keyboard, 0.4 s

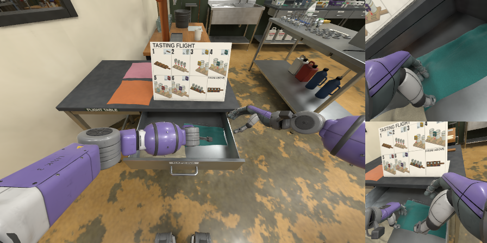R 219 403 333, -71 71 0, 0 0 100, 70, tips 15 4 125, 21 89 126, 4 89 125, -13 90 121. L 40 592 368, 1 100 1, 6 1 -100, 44, tips 15 -17 124, 21 -76 125, 4 -76 125, -12 -77 122. Base. Head 0 50. Camera 1330, 0 76 64, 100 0 0

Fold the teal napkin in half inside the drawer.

R> x1 L> a1 f6 x1
